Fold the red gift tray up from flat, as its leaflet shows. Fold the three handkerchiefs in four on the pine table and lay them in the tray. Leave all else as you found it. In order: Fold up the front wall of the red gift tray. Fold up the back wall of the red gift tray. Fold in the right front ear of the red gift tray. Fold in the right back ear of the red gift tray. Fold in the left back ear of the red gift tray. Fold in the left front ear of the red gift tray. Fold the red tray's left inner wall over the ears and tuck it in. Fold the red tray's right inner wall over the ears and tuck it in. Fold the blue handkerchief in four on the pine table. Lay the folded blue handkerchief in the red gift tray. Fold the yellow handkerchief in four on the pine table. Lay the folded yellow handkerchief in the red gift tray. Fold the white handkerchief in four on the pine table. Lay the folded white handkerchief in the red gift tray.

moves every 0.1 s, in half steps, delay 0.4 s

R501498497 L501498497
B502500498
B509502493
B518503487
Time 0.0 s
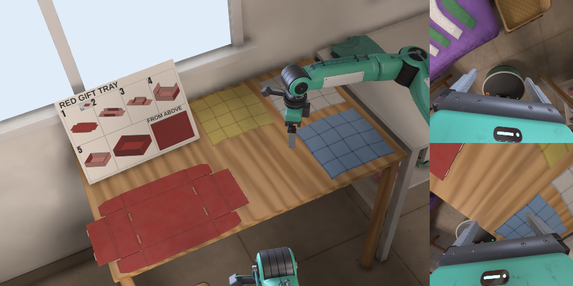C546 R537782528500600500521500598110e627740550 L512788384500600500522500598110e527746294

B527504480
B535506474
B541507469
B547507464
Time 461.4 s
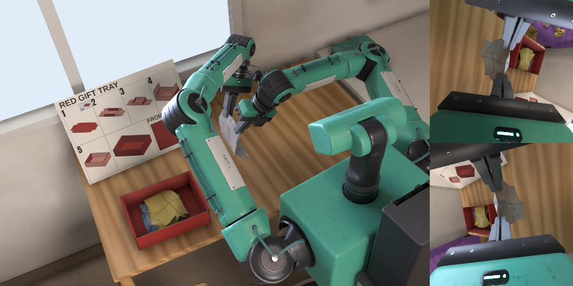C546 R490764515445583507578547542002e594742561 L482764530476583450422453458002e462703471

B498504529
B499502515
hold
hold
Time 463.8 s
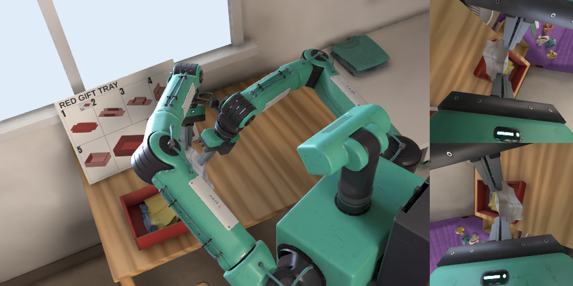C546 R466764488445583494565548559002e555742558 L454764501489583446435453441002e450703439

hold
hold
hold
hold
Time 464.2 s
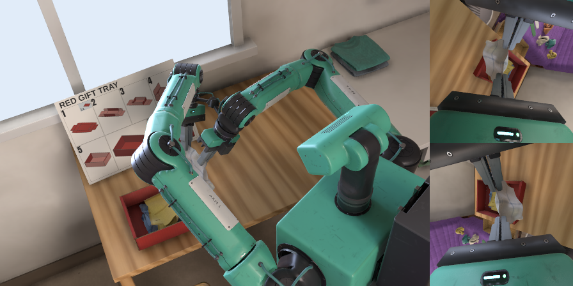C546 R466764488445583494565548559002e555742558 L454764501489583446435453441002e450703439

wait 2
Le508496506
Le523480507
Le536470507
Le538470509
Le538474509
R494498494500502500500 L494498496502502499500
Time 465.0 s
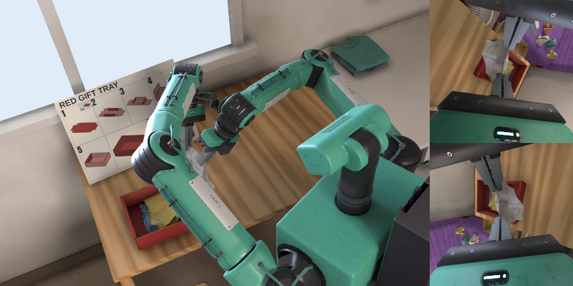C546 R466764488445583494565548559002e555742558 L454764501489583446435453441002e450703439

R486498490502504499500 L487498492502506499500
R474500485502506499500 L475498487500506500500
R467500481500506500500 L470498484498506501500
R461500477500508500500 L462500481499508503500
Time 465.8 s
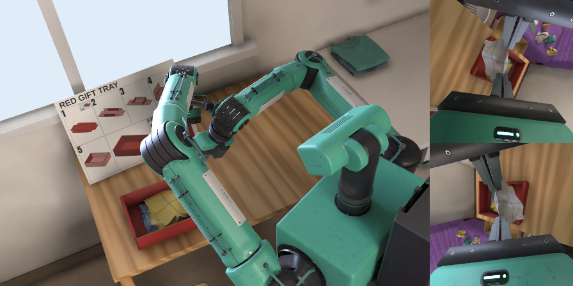C546 R461764485445583496568547557002e550741555 L450764499487583446432453443002e457695438

R449498472501510502500 L454500475500512500500
R449498472501510502500 L452500475501510502500
R449500472499510503500e461490462 L454498475499510503500
R450500474499510503500e462492462 L455500477499510503500
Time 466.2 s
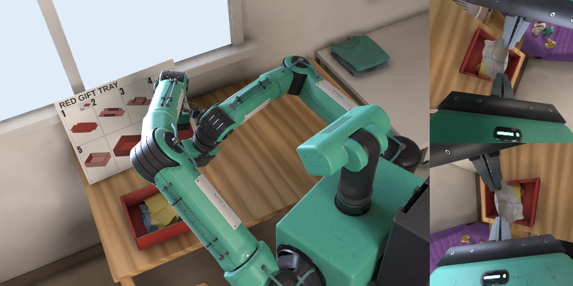C546 R450764479444583500571548551002e539739548 L440765494482583447429452449002e452694433

R452498475501508502500 L455500477499510503500e486502483
R452500474501508502500 L455500477501508502500e493496485
R450502474501508502500 L455500477501508502500e493496485
R450502476501508502500 L455500477500508500500e487502485
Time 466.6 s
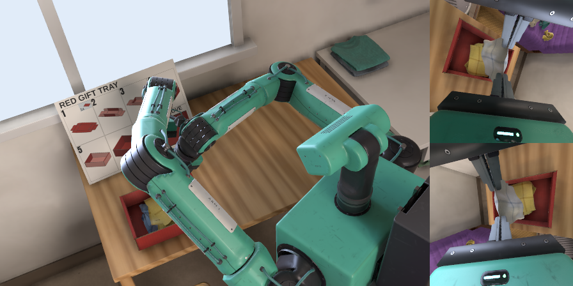C546 R438765473444583504575549545002e529737539 L429765488478583448425451455002e447694427

R452502475499506503500 L455500477498506501500
R452502475499504503500 L452502475499504503500
R452504475501504502500 L453504477501504502500
R452506475501504502500 L453506477500504500500e483510487
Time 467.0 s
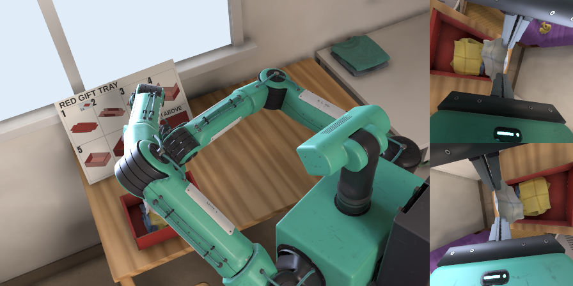C546 R427765468444582508577549540002e521736530 L419766483473582450423451460002e445693423

R453506477 L455506477500504500500e486510490
R455510479500502500500 L455510479
R457516478 L458514480501502502500
R465526482501502502500 L465526482
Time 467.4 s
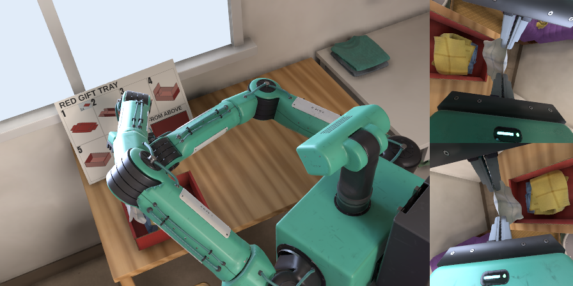C546 R415766463444582510579549537002e513737519 L408767478471582451422450463002e441694418

R475536489 L475538487e467540494
R497542499 L497544499e466548498
R516544505 L517544507e472548503
R534534514e514518536 L534536514e480542509
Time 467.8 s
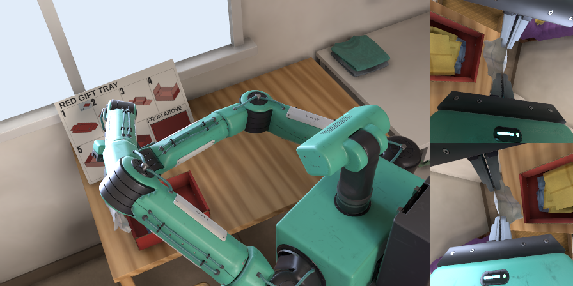C546 R404769457444582511580549536002e507738508 L397770474470582451421450465002e437696414

R546526519e521514546 L545526517
R550522520e524512547 L550520520
R550518520e522512543 L551518521
R548516520e524512543 L548518520
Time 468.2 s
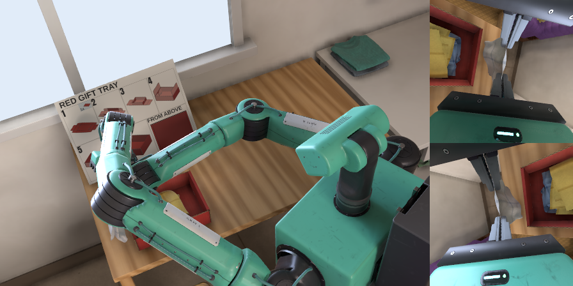C546 R402779457444582511579550535002e506743508 L395779473470582451421450465002e431705413

R548518520e526510542 L548518520
R550518520498500501500e526512540 L550518520
R548518520e528514541 L550518520498500501500
R548518520 L550518520499500503500
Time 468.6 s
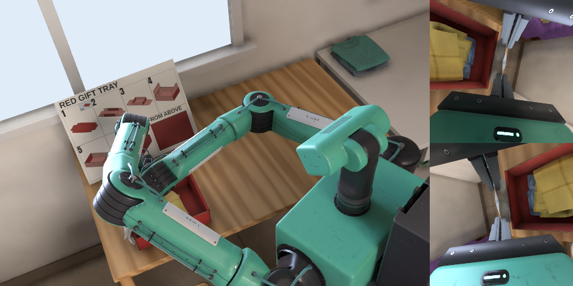C546 R412784461443582511579550535002e511745518 L405785477470582451421450465002e431707417

R548520520499500503500 L548522520499500503500
R548522518 L547522521499500503500
R546524519499500503500 L547522521499500503500
R546524519499500503500e533518536 L546524519499500504500
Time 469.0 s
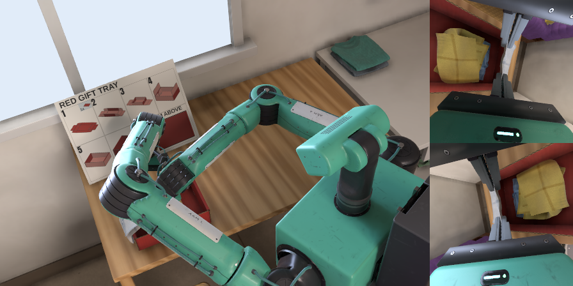C546 R422789465443581511579551535002e517747527 L415789481469582451421449465002e433709422

R544524519499500503500e533514536 L545524517499500504500
R539522517497500503500e531516530 L540522514499500503500
R533520512499500503500 L533520512499500503500e518512530
R523514507499500503500 L524514509499500503500
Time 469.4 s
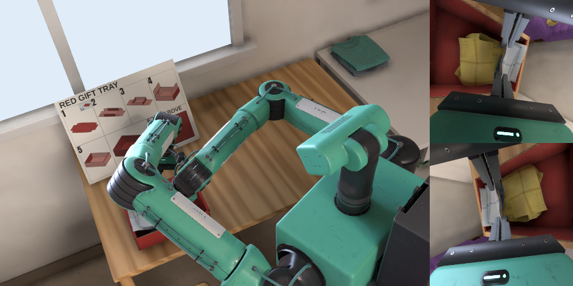C546 R433794470441580510578553535002e524751536 L425794486468580450422447466002e436711429

R516508505 L517508507
R509506503 L509506501
hold
hold
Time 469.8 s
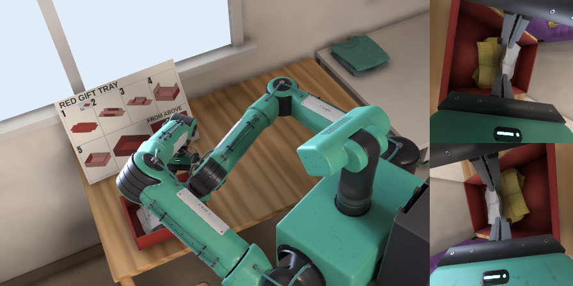C546 R441799474439579509576555534002e530754542 L434799489466579449424445466002e440714435

L502496499
hold
hold
L502496499
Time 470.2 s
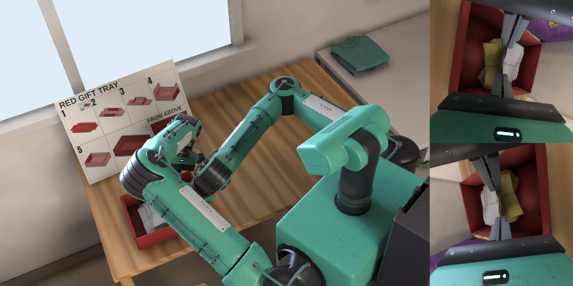C546 R443801475439579508576556534002e532755544 L436801490465579449424445466002e441714437

hold
hold
hold
R506500500501502502511 L504500501501500502511
R511500501501502502522 L509502501499500503522
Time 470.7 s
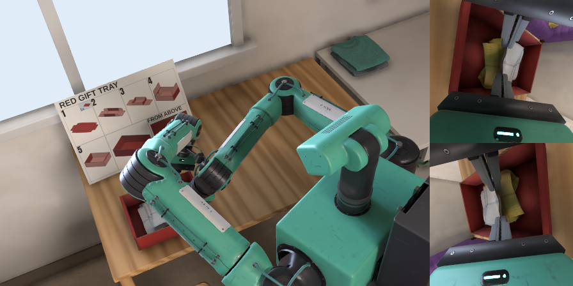C546 R443801475439579508576555534002e532755544 L436801491465579449424445466002e441714437

R514500504 L512502505
R514498506500500500507 L514500506500500500507
R514496506 L516496505501500497500
R516494503501500497500 L516494503503500495500
R516492505502500493500 L514490504503500495500
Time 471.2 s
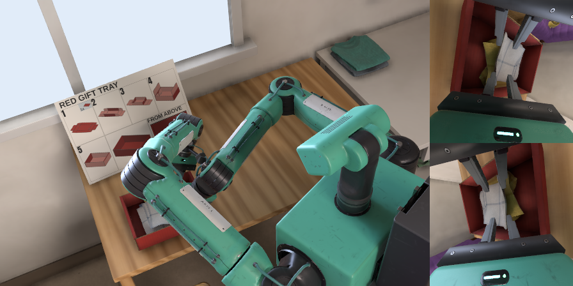C546 R444801475438578509576556533024e533756544 L437801491464578449424444467024e441714438

R514488506504500492500 L514488504502500493500
R512484505503500495500 L514486504503500495500
R511482501501500497500 L511484503503500497500
R514480504501500497500 L514478504501500497500
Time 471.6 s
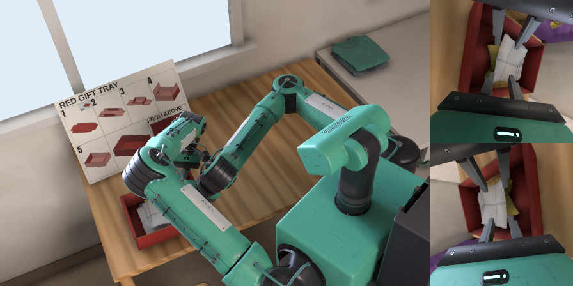C546 R447800476440579509577555533031e535755546 L440800492466579449423446466031e442715439

R517474507503500495503 L516472505501500497503e509488503
R522466510503498495500 L522466510503498495500e512484505
R526460510503496495500 L526460510503496495500
R531460513503496495500 L529458512503496495500
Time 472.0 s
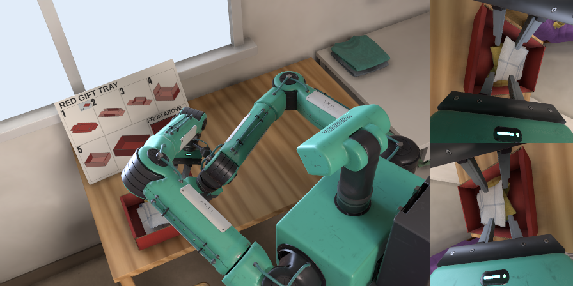C546 R450797477442581511579551534031e535752546 L443797494469581451421449465031e442714438

R532460515503496495500 L530462514502496493504
R531462517504494492500 L528464516502492493500
R533464519504490492500e530472516 L528466516504490492500
R536466522504488492500e538474519 L531468517504490492500
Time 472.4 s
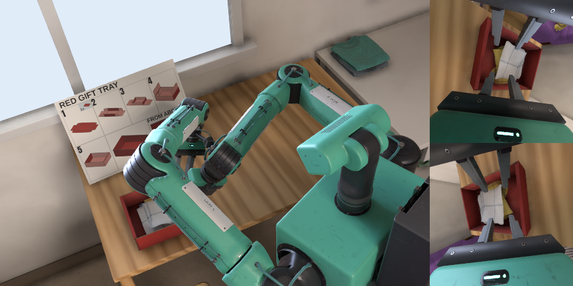C546 R455790480445583511580548537034e538747548 L447790496472583452420452463032e444710438

R539470523504488492503e540482521 L531468519504488492500e514496512
R540474527505486490500e540486521 L533472523506486492500e515498514
R539474530505484490500e542486520 L533474523506484492503e511504513
R539476530506484492500 L533478523505482490500e511506513
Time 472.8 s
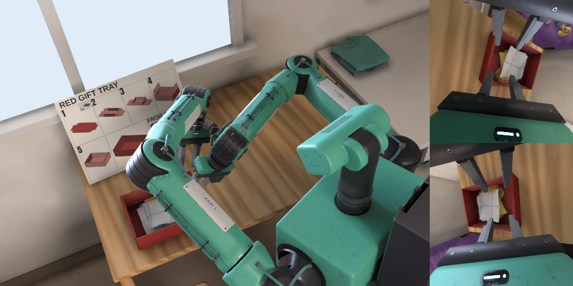C546 R462782484449585510580543543034e544742552 L453782500480586452420458457035e446708439

R541478529506484492500 L533478523507484489500
R536482526506486492500 L530480520506486492500
R528484522506488494500 L524484515504488494500
R522488516504492494500 L516490512505490496500
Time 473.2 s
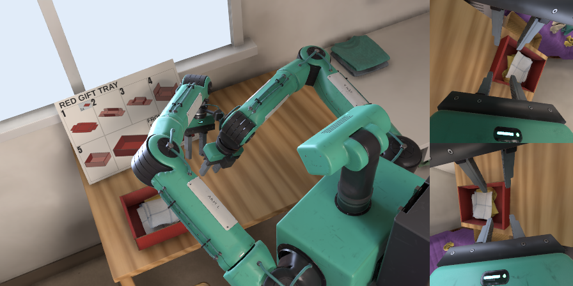C546 R470776491453588508577536553037e553737556 L460776505491588454423464447038e449707441

R516492510503494495500 L513492508503494497500
R508494504 L507494502501496497500
hold
hold
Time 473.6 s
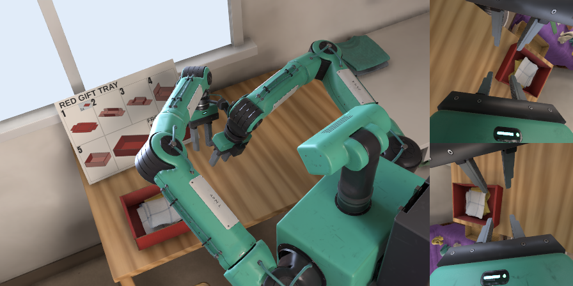C546 R478773497457590507573530562037e562736560 L466773510500590457427471438038e450708443

hold
hold
hold
L499500496
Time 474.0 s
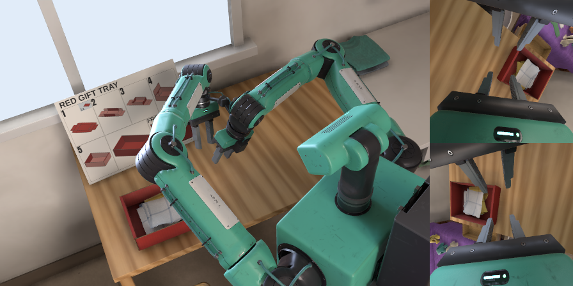C546 R479772498459591507572528564037e564735561 L467772511502591458429472436038e450708443

R499500496
hold
hold
R501498497
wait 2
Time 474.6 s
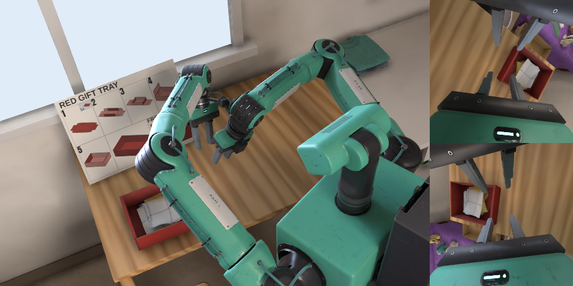C546 R479772498459591507572528564037e564735561 L467772511502591458428472436038e450708443

hold
hold
hold
hold
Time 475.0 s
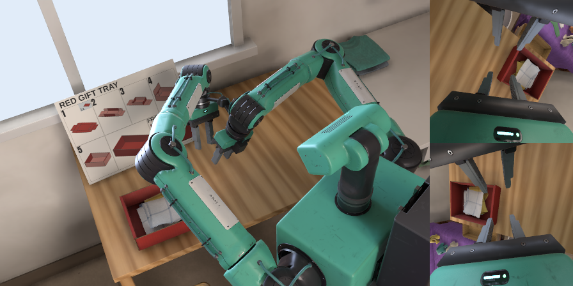C546 R479772498459591507572528564037e564735561 L467772511502591458428472436038e450708443

hold
hold
hold
hold
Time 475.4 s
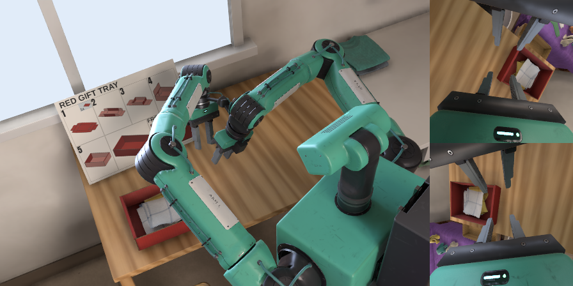C546 R479772498459591507572528564037e564735561 L467772511502591458428472436038e450708443

done
